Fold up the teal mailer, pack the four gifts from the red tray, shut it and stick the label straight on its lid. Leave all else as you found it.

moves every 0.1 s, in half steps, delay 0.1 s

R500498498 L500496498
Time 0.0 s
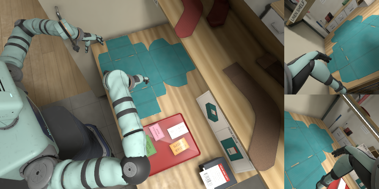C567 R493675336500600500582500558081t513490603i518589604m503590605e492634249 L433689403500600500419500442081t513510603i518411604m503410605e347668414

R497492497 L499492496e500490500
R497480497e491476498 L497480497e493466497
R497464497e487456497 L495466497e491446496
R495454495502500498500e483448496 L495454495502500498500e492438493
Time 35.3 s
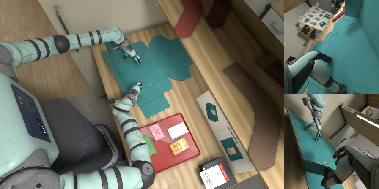C567 R494709346519593533546462580030t513510591i513568592m505536563e499658245 L483724406502600500409502541081t513506602i518411604m503411605e398666388

R472484549495484503500
R460492544493490504500e495480552 Lm500499502
R453500539491496506500
R452510535491498506500
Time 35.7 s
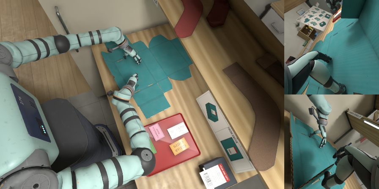C567 R487707356514594530539466586029t512510591i513568592m505536563e499653255 L483724406503600500409502541081t514506602i518411604m504411605e398666388

R453518529491498504500t501500499
R454526522491500504500
R457532518493500504500
R470526513494500501500 Lm499499501
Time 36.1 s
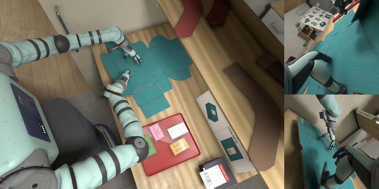C567 R477712362510597524539474588029t513511591i513568592m505536563e494655265 L483724406503600500409503541081t514505602i518411604m504410606e398666388

R489512505
R519480492504500499500t501499500e516486488 Lm499499500
R543450482508500498500e534468470
R549430479508500498500e539460465
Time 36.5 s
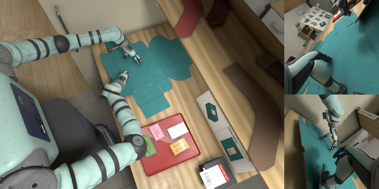C567 R477711362511596524539474588029t513511591i513568592m505536563e492656266 L483724406503600500409502541081t514505602i518411604m504410605e398666388

R546426476505502497500t500499500e537458463
R552444468502506500500e534462460 L496506493
R561470460498508502500e529468455 L498496482499498506500
R571498452495512503500e523476454 L504494460499496504500t499502501m501499501
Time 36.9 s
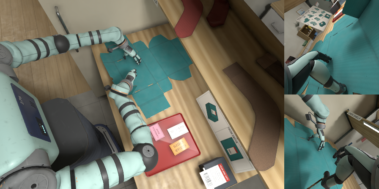C567 R488698356512596527541471586030t513510591i513568592m505536563e501647258 L483724405502600500409502541081t515506602i518411604m502410605e398666388

R578518446491512504500 L507494441500496502500t498504501
R580532454489510505500 L509494430500494502500m502500500
R581542466489506505500 L511496428500494502500t498502500m501501500
R581550478491502504500 L511498428500494500500e500520482
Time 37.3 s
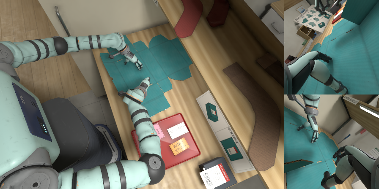C567 R506703346511598519549478585030t513510591i513568592m505536563e505643249 L485723393500600500407500537081t514510603i518411604m503409606e395669387

R579554487491500504500 L511496430500494500500e502520479
R564554492493500504500 L510498432498494500500e506518480
R544554496495502503500 L512498432498496500500
R522554499 L511496430500496500500
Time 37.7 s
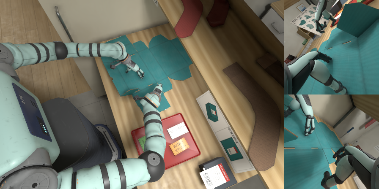C567 R522716343507599513549485586030t513510591i513568592m505536563e504643250 L488724378500600500406500533081t513510603i518411604m503410606e394673383

R505550503 L509496430500494500500
R498530500 L501498438
L488498447500498500500
L471498461500500500500
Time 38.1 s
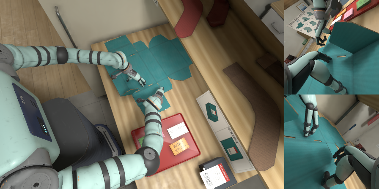C567 R524725344507599512550486585030t513510591i513568592m505536563e501648254 L490724364500600500404500530081t513511603i518411604m503410606e395676379

L457498473500504500500
L450498478500508500500
L448500479498508500500t502501500
L451500480498508500500
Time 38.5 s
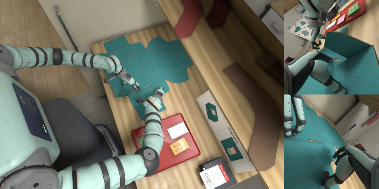C567 R523725344507599512550486585030t513510591i513568592m505536563e501649254 L481723358500600501406500533081t511510603i518411604m503410606e389679379

L451500480500508500500t503501500
L450500478500508500500
L453500484500506500500t503500500
L475498516
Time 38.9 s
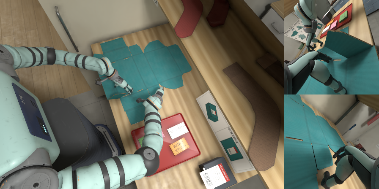C567 R523725344507599512550486585030t513510591i513568592m505536563e501649254 L470723354500600501408500538081t511511603i518411604m503410606e380680381

L498496548t503500500
L510494563t501500500
L513494567t499500500
L512494563e509484514
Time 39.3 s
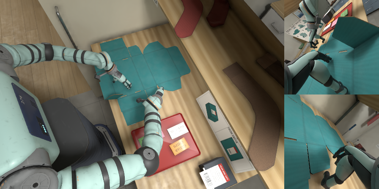C567 R523725344507599512550486585030t513510591i513568592m505536563e501649254 L470723364500600500408500539081t514511603i518411604m503410606e377677384

L509494561500500500500e511486512
L508496556
L509498549
L505504532
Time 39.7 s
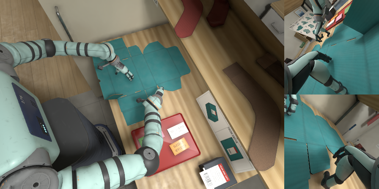C567 R523725344507599512550486585030t513510591i513568592m505536563e501649254 L472723377500600500408500539081t513511603i518411604m503410606e379674388

L501512512
L498516502
L498520498m499500500
L498520498
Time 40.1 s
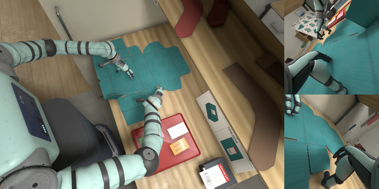C567 R523724344507599512550486585030t513510591i513568592m505536563e501648254 L473724380502600500408502539081t513511603i518411604m504410605e380673388

hold
hold
hold
Lm499501502
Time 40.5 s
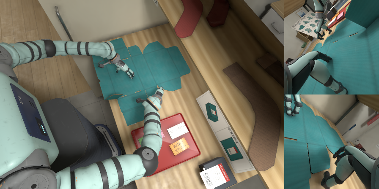C567 R523725344507599512550486585030t513510591i513568592m505536563e501649255 L473724380503600500408502539081t513511603i518411604m504410604e380674388

Lm498501502
L498518498
Lt500498500
hold
Lm498500503
Lt500497501
Lt500496501
hold
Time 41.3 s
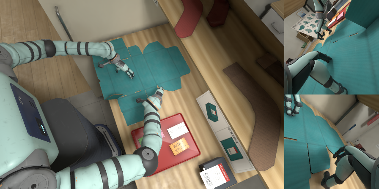C567 R523725344507599512550486585030t513510591i513568592m505536563e501649255 L473724380503600500408503539081t513511602i518411604m504410605e380674388

Lt501496501
Lt501496501
Lt501495501
hold
Lt501495501
Lt501495501
Lt501496500m497501501
Lt500497500
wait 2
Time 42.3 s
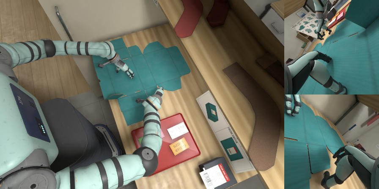C567 R523724344507599512550486585030t513510591i513568592m505536563e501649255 L473724380503600500408503539081t513509603i518411604m503410605e380674388

Lm498501501
hold
Lt501497501
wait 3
Re497512495
Re491530488
Re486540483
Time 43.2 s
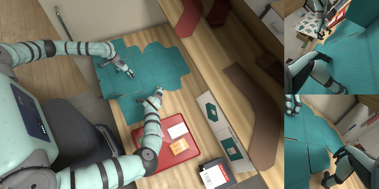C567 R523724344507599512550486585030t513510591i513568592m505536563e501649254 L473724380503600500408503539081t513509603i518411604m503411605e380674388

R502500502e484542485
Re488528490
hold
Lt501497500
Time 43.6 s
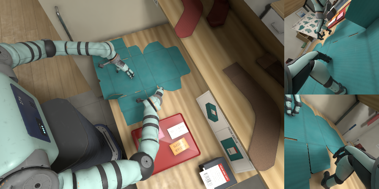C567 R523725344507599512550486585030t513510591i513568592m505536563e498657251 L473724380503600500408502539081t513509603i518411604m503410605e380674388

hold
hold
hold
R504510501500502500500
R507520503500504500500
